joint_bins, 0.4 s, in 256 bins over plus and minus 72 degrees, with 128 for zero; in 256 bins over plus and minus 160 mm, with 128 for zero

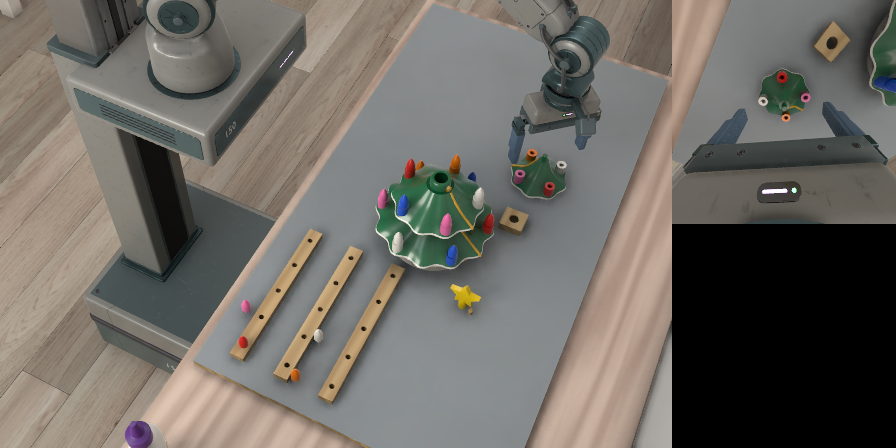R joints -30 56 -34 73 32 61 40, 680 120 92, 0 0 -100, -74 -67 0, 110. Torso joints 574. Base. Camera 786 -859 1155, -27 52 -81, 89 46 0

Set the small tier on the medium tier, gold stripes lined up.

129 134 131 129 130 121 127 255 128 128 128 128
